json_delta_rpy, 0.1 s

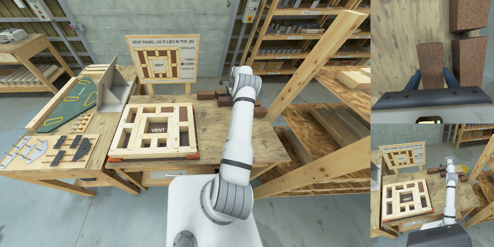R 749 -220 62, 0 0 -100, 100 0 0, 56. Base. Head -2 52. Camera -1 147 718, 62 -2 -79, -4 -100 0

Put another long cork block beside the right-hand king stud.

{"arm": {"position": {"x": 0.1, "y": 0.0, "z": 7.4}, "grip": 0.41}}
